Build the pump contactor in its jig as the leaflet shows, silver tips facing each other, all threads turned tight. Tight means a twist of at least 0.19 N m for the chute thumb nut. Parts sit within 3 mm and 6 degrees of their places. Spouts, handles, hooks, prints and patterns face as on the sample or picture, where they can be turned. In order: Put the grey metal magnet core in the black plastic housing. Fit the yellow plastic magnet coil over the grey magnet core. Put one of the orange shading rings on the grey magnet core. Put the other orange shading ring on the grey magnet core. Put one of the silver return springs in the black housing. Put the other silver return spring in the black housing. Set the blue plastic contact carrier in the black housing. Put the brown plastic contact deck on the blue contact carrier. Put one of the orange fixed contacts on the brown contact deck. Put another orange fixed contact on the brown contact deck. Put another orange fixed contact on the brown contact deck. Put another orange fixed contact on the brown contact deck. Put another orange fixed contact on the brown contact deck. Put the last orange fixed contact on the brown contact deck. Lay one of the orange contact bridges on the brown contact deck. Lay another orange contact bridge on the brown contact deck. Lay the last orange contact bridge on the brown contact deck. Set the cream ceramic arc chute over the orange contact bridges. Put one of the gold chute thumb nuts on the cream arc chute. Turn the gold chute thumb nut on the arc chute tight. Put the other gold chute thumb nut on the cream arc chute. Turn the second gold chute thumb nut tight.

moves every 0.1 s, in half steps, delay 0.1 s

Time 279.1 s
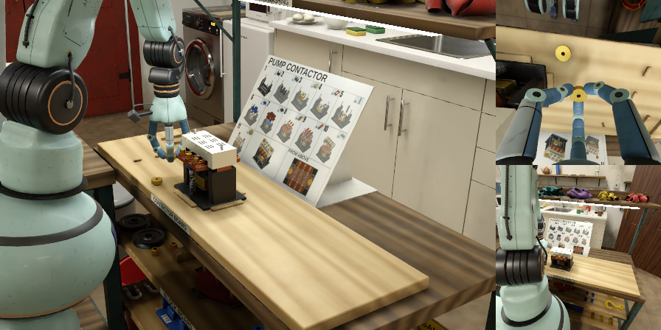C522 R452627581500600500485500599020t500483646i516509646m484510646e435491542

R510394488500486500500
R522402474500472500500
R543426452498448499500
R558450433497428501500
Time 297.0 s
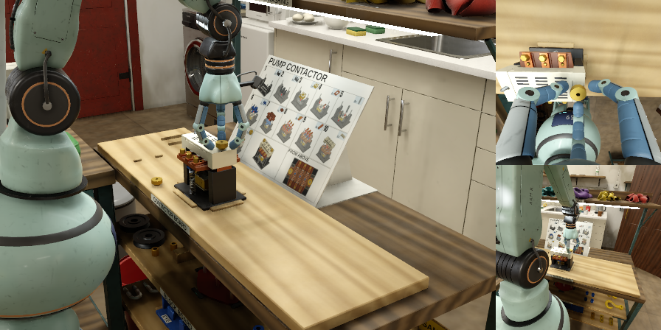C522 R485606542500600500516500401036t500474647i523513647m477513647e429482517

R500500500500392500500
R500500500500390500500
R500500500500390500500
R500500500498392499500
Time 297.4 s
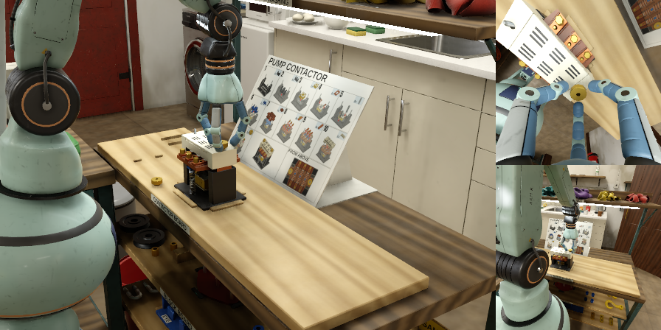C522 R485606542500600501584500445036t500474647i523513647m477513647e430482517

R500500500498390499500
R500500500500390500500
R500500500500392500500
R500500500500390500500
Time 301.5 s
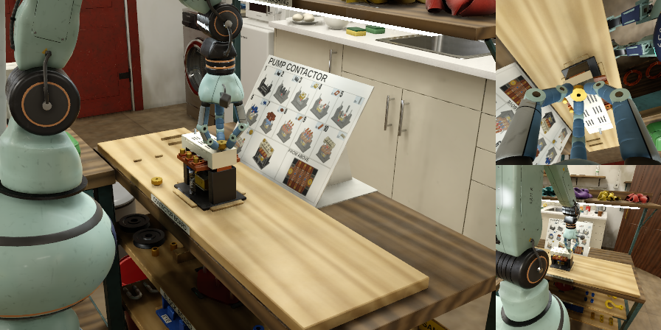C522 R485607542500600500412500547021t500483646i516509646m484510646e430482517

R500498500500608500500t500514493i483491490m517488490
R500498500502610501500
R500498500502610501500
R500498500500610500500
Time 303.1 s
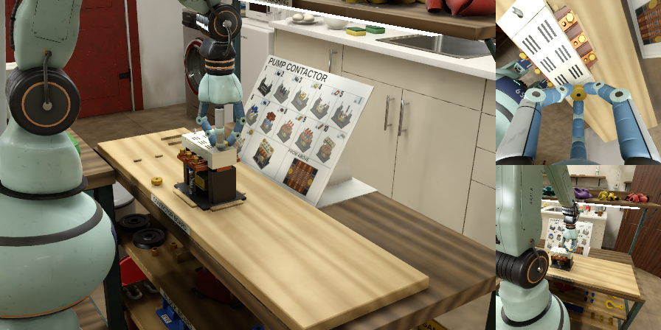C522 R485607542500600500580500440020t500483646i516509646m484509646e430482517

R501496498500610500500
R500496500500608500500
R500498500500608500500
R501498498500610500500
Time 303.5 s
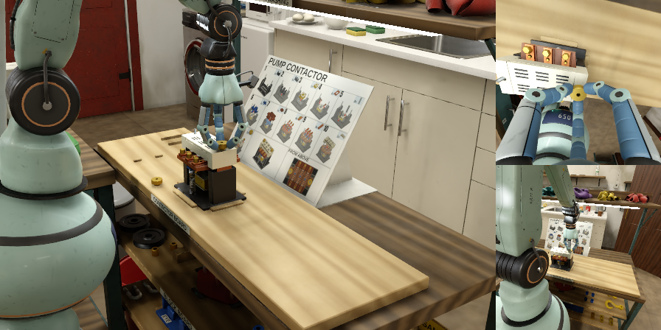C522 R485607542500600500511500401020t500482646i516508646m484509646e430482517

R500496500500610500500
R500496500500598500500
R501498498500574500500
R501496498500546500500
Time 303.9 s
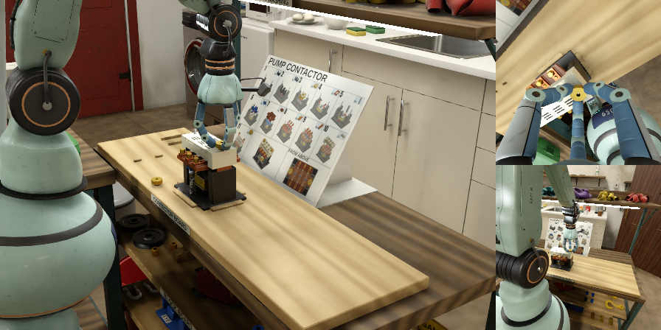C522 R485607542500600500437500423020t500482646i516509646m483509646e430482517

R500496500500520500500t500513494i485492492m515489491
Rt500514493i484491491m517488490
Rt500512494i486492492m514490491
Rt500510495i489494494m511492493
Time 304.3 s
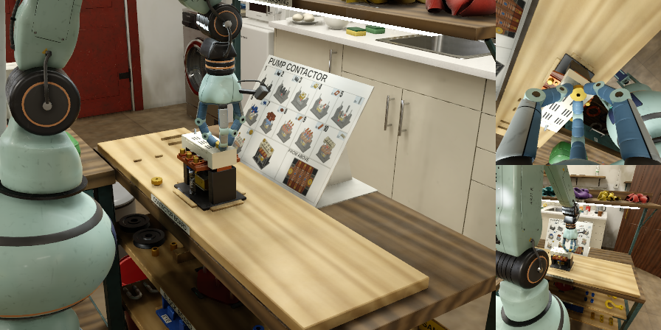C522 R485607542500600500422500438020t500482646i516509646m483509646e430482517

Rt500505498i494497497m506496497
Rt500501500i499500500m501500500
Rt500498500i502501500m499501500
Rt500496500i503502500m497501500
Rt500493499i506503499m495503499
Rt500494500i505503500m495503500
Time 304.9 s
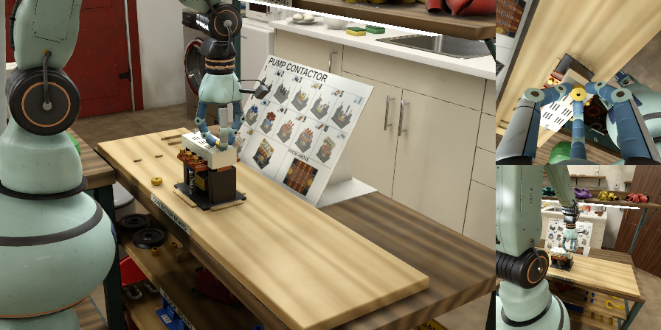C522 R485606542500600500422500438026t500480647i518510646m481510647e430482517

Rm497502500
hold
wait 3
R501502498
R501502498500488500500
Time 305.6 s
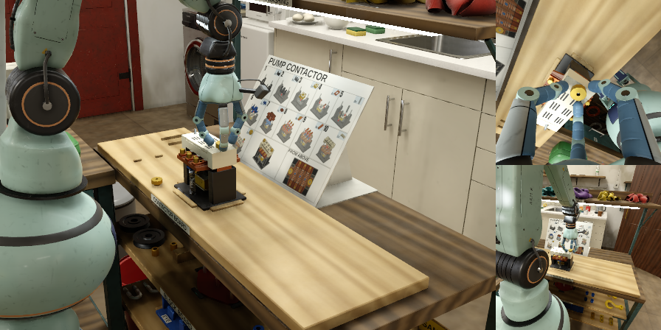C522 R485606542500600500422500438036t500474646i523513646m477513646e430482517

R500502500500466500500
R500500500500438500500
R500500500500412500500
R500500500500396500500
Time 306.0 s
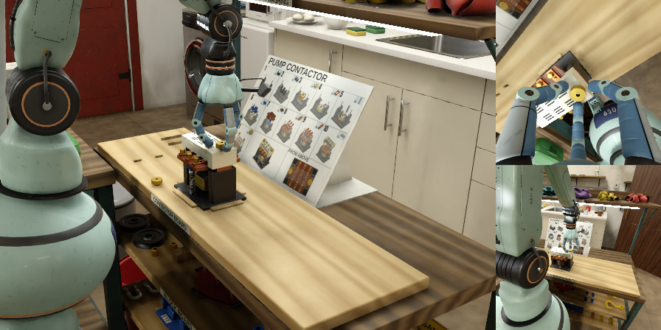C522 R485607542500600500447500415036t500474646i523513646m477513646e430482517

R500500500500390500500
R500500500500392500500
R500500500500392500500
R500500500500392500500
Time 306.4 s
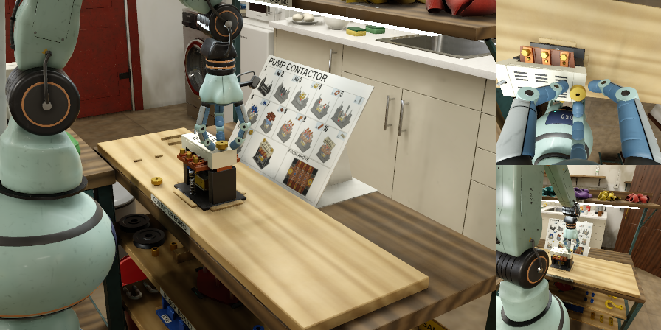C522 R485607542500600500526500403036t500474646i523513646m477513646e430482517

R500500500501390498500
R500500500501388498500
R500500500498390499500
R500500500498390499500
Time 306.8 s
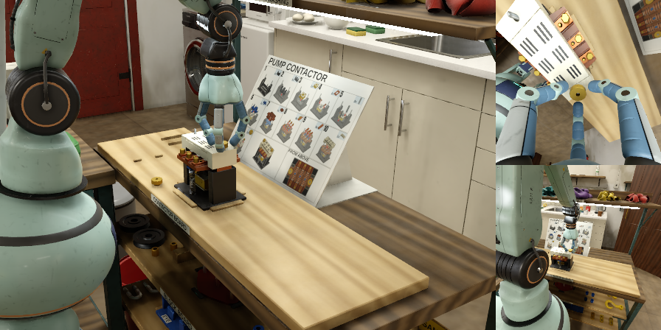C522 R485607542500600501588500453036t500474646i523513646m477513646e430482517

R500500500500390500500
R498500499500392500500
R500500500500392500500
R500500500498390499500
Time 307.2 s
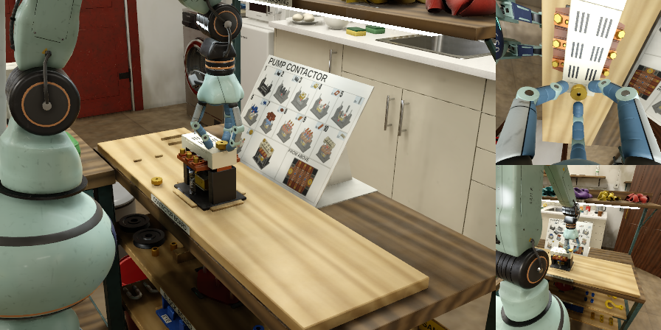C522 R485607542500600501595500532036t500474646i523513646m477513646e430482517

R500500500498388499500
R500500500500390500500
R500500500500390500500
R500500500500390500500
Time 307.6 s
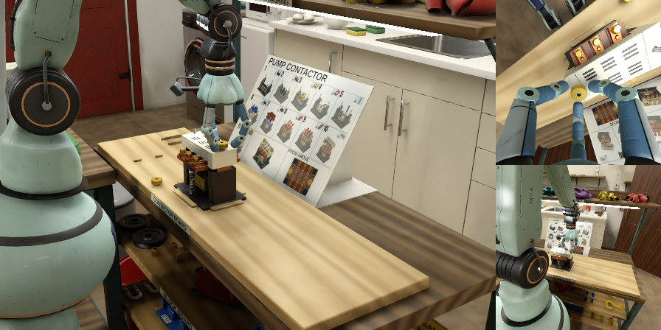C522 R485607542500600501540500592036t500474646i523513646m477513646e430482517

R500500500498392499500
R500500500498392499500
R500500500500390500500
R500500500500390500500
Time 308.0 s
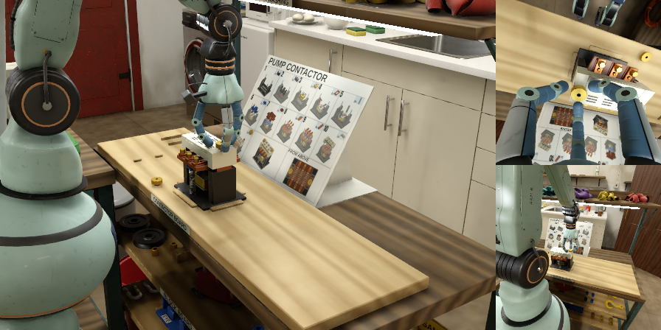C522 R485607542500600500460500592036t500474646i523513646m477513646e430482517

R500500500500390500500
R500500500500390500500
R500500500501390498500
R502500501499404497500
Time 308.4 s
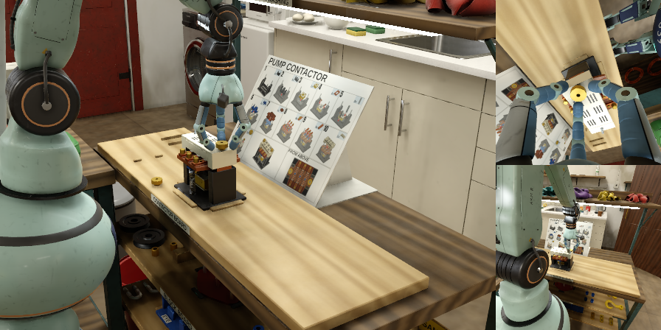C522 R485607542499600500405499532036t500474646i523513646m477513646e430482517

R500500500498426499500
R500500500500452500500
R500500500500478500500
hold
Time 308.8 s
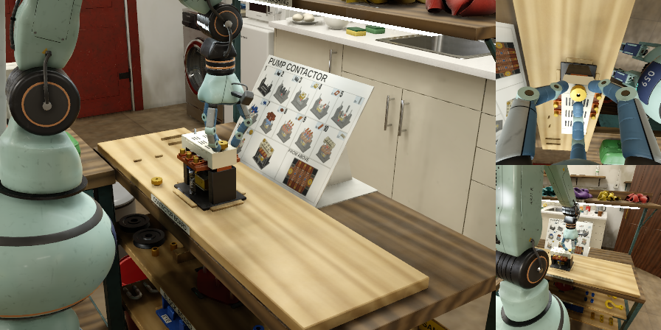C522 R485607542500600500401500485036t500474646i523513646m477513646e430482517

hold
Rt500506500i495498500m505498500
Rt500512500i490495500m510495500
Rt500512500i490494500m510495500
Rt500502499i497498499m503498499
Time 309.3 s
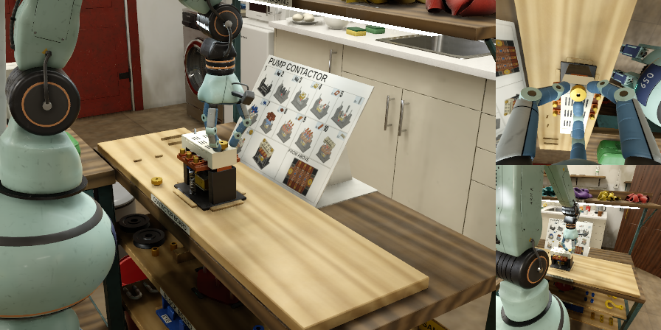C522 R485607542500600500401500484027t500479647i519511647m481511647e430482517

Rt500506496i492495495m508495495
Rt500512493i485491490m515491490
Rt500514492i483490489m518490489
Rt500514493i484491490m517490490
